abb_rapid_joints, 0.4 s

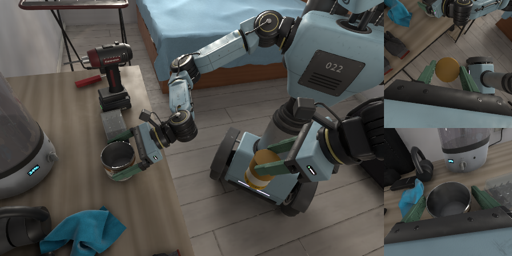R joints 45 47 -47 91 -7 -76 -100, 615 -457 768, 70 -63 -34, -68 -74 -2, 108. L joints 103 0 -90 47 -55 79 -53, 532 -101 928, -9 -52 -85, -98 18 -1, 56. Torso joints 78. Camera 832 -164 1276, -63 -24 -74, -45 89 9
T_ROB_R: MoveAbsJ [45.0,46.7,-47.5,90.8,-6.7,-76.4,-100.3], vmax, fine, tool0;
T_ROB_R: g_MoveTo 108.2;
T_ROB_L: MoveAbsJ [103.4,-0.3,-89.5,47.1,-55.4,78.9,-52.7], vmax, fine, tool0;
T_ROB_L: g_MoveTo 56.2;
Set_torso [77.6];

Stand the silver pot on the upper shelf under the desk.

T_ROB_R: MoveAbsJ [43.8,46.0,-48.1,89.4,-8.2,-75.2,-98.7], vmax, fine, tool0;
T_ROB_L: g_MoveTo 46.3;
